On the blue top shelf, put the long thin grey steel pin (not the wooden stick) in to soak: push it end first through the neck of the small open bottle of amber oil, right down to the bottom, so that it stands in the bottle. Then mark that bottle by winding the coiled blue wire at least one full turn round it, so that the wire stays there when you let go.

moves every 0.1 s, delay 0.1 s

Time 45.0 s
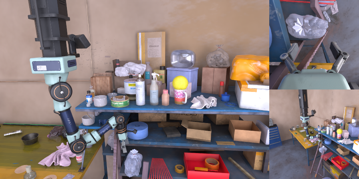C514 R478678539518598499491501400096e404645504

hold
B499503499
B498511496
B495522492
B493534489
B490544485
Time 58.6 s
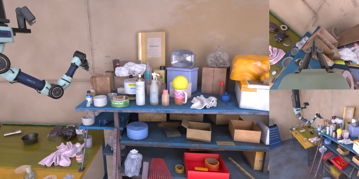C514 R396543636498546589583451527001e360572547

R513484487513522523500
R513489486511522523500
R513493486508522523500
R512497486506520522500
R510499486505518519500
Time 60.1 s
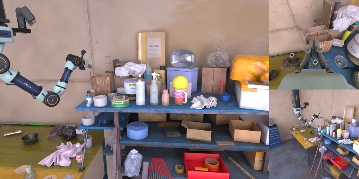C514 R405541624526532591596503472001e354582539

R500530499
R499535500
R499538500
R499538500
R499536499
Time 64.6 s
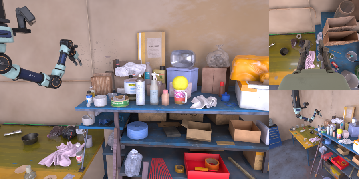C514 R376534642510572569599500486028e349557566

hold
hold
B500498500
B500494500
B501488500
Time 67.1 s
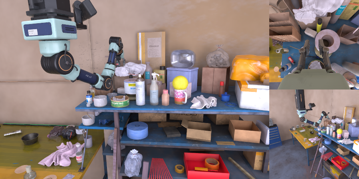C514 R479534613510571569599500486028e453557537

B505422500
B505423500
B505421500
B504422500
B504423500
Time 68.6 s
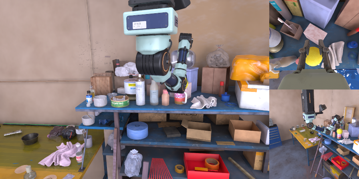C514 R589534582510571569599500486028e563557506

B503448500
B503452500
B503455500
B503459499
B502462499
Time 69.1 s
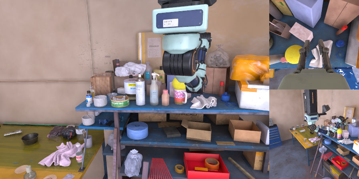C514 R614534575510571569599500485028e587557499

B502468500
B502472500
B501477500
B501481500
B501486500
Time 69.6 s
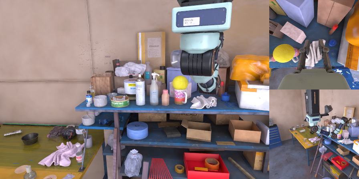C514 R627534571510571569599500485028e601557496

B501491500
hold
hold
hold
hold
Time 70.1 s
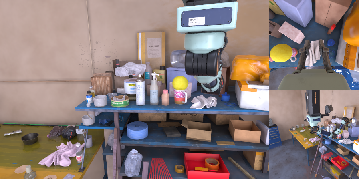C514 R629534571510571569599500485028e603557495

R502505499499500500500
R505512497497500500500
R509523495494500501500
R513532493492500501500
R517541490489500501500
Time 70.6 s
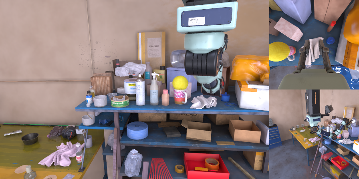C514 R633543569509577564599500486028e604560493

R519546489488499501500
R520549488486499502500
R521548488485500502500
R522546488483500501500
R521546488482500501500
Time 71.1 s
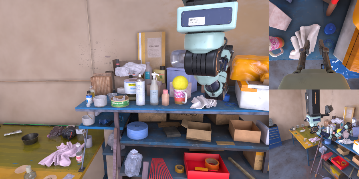C514 R643568563505590542599500487028e606563489

R521546488482500502500
R520543489483501502500
R518540490486501501500
R516538491488500500500
R513531493491500500500
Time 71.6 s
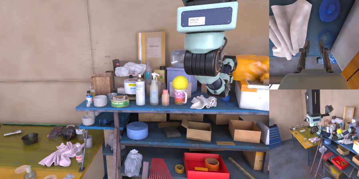C514 R653590557501599515599501486028e610559490

R511526495493500500500
R507518496495500500500
R505511498
R503505499499500499500
hold
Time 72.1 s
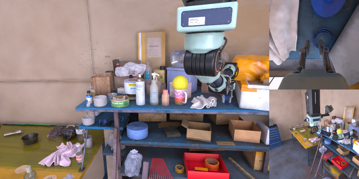C514 R657599555501600507599500486028e611556491

hold
hold
hold
R499502501
R498504502
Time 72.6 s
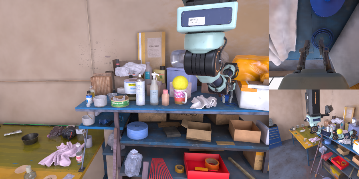C514 R657600555501600507599500486028e611556491

R498505502
R499505502
R500506501
R500506501
R500506500
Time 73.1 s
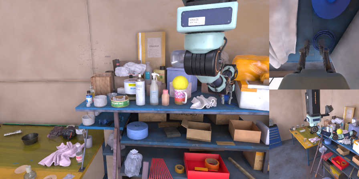C514 R656602556501600507599500486028e611556491

R500506500
R500506500
R500500500
hold
hold
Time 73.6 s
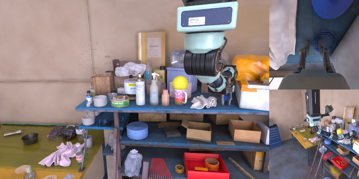C514 R656603556501600507599500486028e611556491

hold
hold
hold
R500500500500500500478
hold
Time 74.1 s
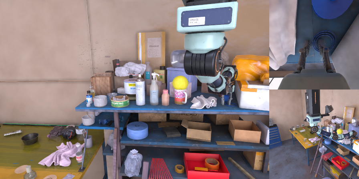C514 R656603556501600507599500486028e611556491

hold
hold
hold
hold
hold
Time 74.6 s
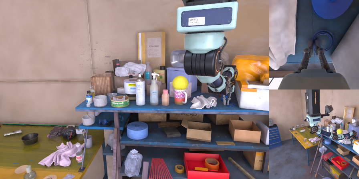C514 R656603556501600507599500486007e611556491

R500498500
R500494500
R499487501501500500500
R499481503503500500500
R499473506505500500500
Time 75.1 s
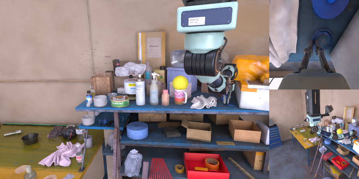C514 R656598556501600509599500486007e611556491

R498467509508500499500
R496461514510500499500
R493460518511500499500
R490458522510499499500
R486459523508499500500
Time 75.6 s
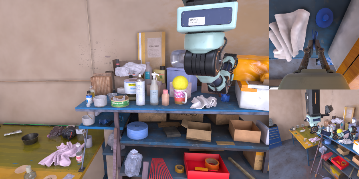C514 R653579564504597525599500487007e610554492

R484458525506498500500
R483458525505498500500
R482459523505498500500
R479459523504498500500
R477460521503498500500
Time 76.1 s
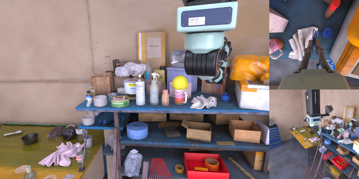C514 R646559575503594534599500489007e609543498

R475460519
R474461517501499500500
R472459517501498500500
R474463515
R478468513500499500500
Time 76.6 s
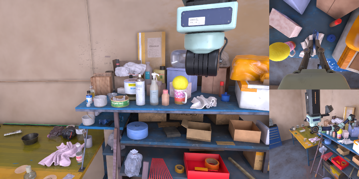C514 R631536586503593536600500492007e601523507

R484477510500499500500
R489485507
R494493503
R498497501
hold
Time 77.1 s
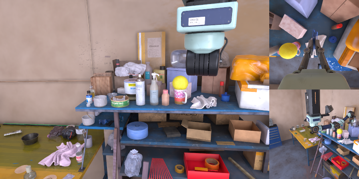C514 R626529589502593536600500493007e599515508

hold
hold
hold
B500502500
B499506500
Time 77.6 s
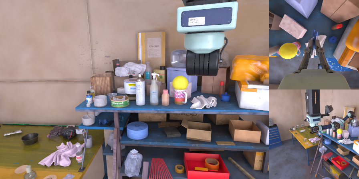C514 R626529589502593536600500493007e599515508

B498512500
B496518500
B495524500
B495529500
B494534500
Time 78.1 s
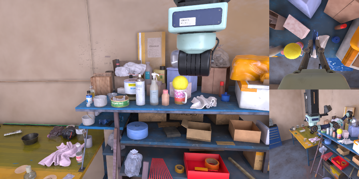C514 R616529591502593536600500493007e588515510

B493539500
B492544500
B491549500
B490554499
B489557499
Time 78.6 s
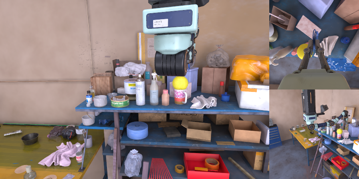C514 R592529595502593536600500493007e564515514

B488561500
B488564500
B488568500
B487571500
B486572500
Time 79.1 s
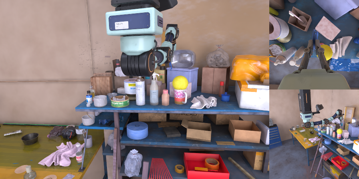C514 R558529600502593536600500493007e530515519

B486574499
B487573499
B486574500
B486576500
B486577500
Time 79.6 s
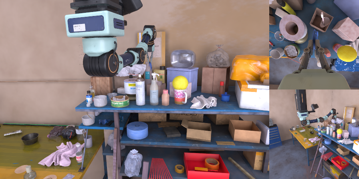C514 R519529606502593536600500493007e491515525

B486576500
B486573500
B486573500
B487571499
B487568499
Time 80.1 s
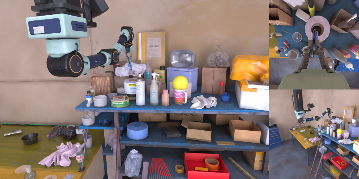C514 R480529612502593536600500493007e452515531

B488566500
B489562500
B489559500
B489556500
B490552500
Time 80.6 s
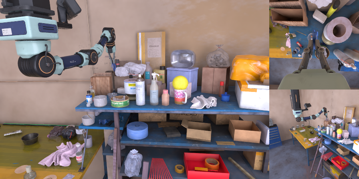C514 R447529617502593536600500493007e420515536

B492546500
B492542500
B493536500
B494531499
B496526499
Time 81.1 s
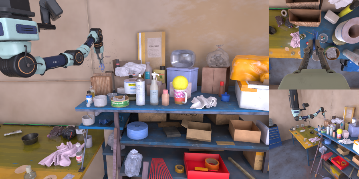C514 R427529620503593536600500493007e399515539

B496520500
B497514500
B498508500
hold
hold
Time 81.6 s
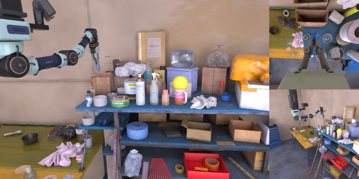C514 R420529621503593536600500492007e392515540

hold
R499508500500499500500
R498518500
R496531500500497500500
R496539501500496500500
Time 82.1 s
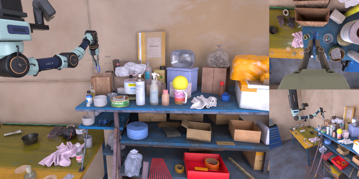C514 R419536621502593536600500495007e392522540

R495545501500496500500
R495545500500497500500
R494544500500497500500
R493540500500497500500
R487531500500497500500
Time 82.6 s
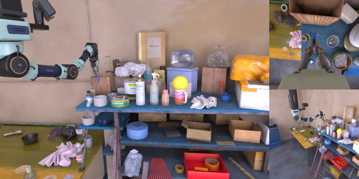C514 R416559621500593536600500501007e390540538

R481521499
R477511499500499499500
R475507499500500498500
R474503499500500496500
R474502499500500495500
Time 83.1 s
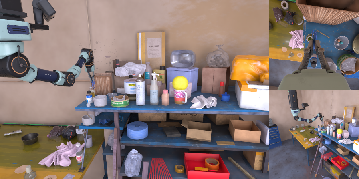C514 R405565621502593536600497502007e383549537

R476504498500498494500
R479507497500495492500
R482512495500489489500
R488515494500484488500
R494516492499480487500
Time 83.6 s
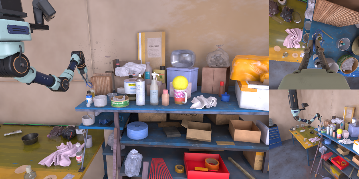C514 R395570619512592538597481516007e374559535

R498514492499477488500
R502513492498476489500
R505514491498475489500
R506514491498475488500
R507514492498476488500
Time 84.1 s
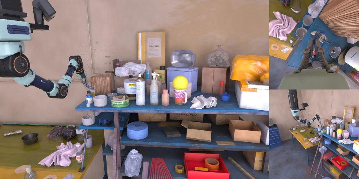C514 R395577615514590541575463555007e373568530

R509514494499476488500
R510515494499476488500
R510516495500476489500
R510515496501477489500
R508512497501482492500
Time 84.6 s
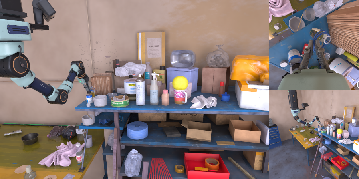C514 R400585612514588546536452580007e375575523

R506509498501488494500
R503505500501493497500
R501502500
R500500500500500500500
hold
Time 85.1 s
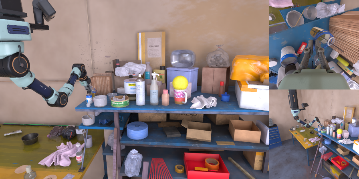C514 R402587611513586548524450583007e376577521

R500500500
hold
R500500500500500500503
R500500499
R500500498500500500505
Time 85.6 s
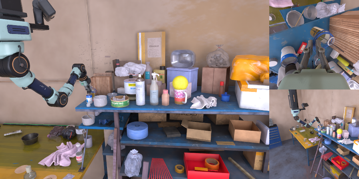C514 R402587611513587548524450583010e375577521

R500499498
R499496498
R499489496
R498480493500500500507
R495471492501500500500
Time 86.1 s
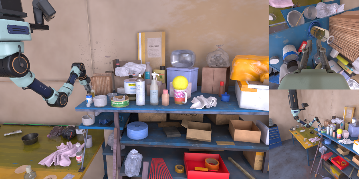C514 R401583609513586548524450583020e376577521

R490463493503500500516
R486458496505499500500
R484456498506499500513
R486464499505499500500
R490476500504499500500
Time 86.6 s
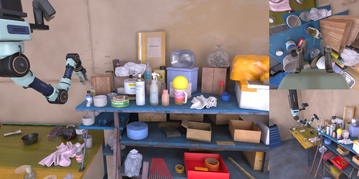C514 R395563607513582556523443579040e374572525

R494488500
R498496500
hold
hold
hold
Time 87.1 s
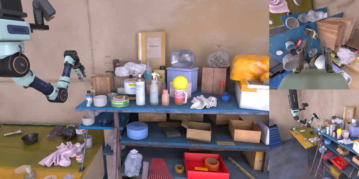C514 R394560607513581557522441578040e374572526

hold
hold
hold
hold
hold
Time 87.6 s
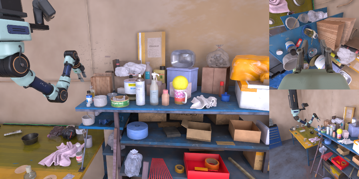C514 R394560607513581557522441578040e374572526

hold
hold
hold
hold
hold
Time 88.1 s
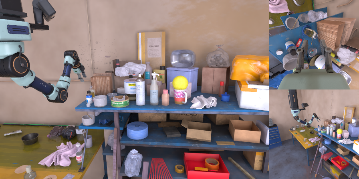C514 R394560607513581557522441578040e374572526

hold
hold
hold
hold
hold
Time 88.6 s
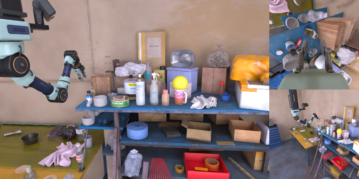C514 R394560607513581557522441578040e374572526

done
